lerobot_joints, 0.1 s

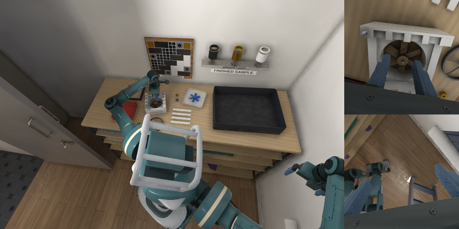R joints -2 116 18 99 119 -100 16, 361 -441 283, 0 0 -100, 0 -100 0, 110. L joints 51 80 -42 99 -95 100 145, 401 473 104, 0 0 -100, -78 -63 -1, 38. Torso joints 374. Base. Camera -67 -175 1055, 37 41 -84, 66 -75 -7
{"right_j1.pos": -2.1, "right_j2.pos": 116.0, "right_j3.pos": 17.8, "right_j4.pos": 98.7, "right_j5.pos": 118.5, "right_j6.pos": -99.9, "right_j7.pos": 15.9, "right_grip.pos": 100, "left_j1.pos": 50.8, "left_j2.pos": 80.3, "left_j3.pos": -41.8, "left_j4.pos": 99.0, "left_j5.pos": -95.0, "left_j6.pos": 100.1, "left_j7.pos": 144.8, "left_grip.pos": 35, "t1.pos": 374.5, "forward.pos": 0.0, "left.pos": 0.0, "turn_left.pos": 0.0}

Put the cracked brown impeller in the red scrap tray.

{"right_j1.pos": -2.3, "right_j2.pos": 116.1, "right_j3.pos": 17.9, "right_j4.pos": 98.7, "right_j5.pos": 118.5, "right_j6.pos": -99.7, "right_j7.pos": 15.9, "right_grip.pos": 100, "left_j1.pos": 46.2, "left_j2.pos": 86.0, "left_j3.pos": -43.0, "left_j4.pos": 101.1, "left_j5.pos": -92.2, "left_j6.pos": 93.7, "left_j7.pos": 142.9, "left_grip.pos": 35, "t1.pos": 374.5, "forward.pos": -0.1, "left.pos": 0.2, "turn_left.pos": 0.0}
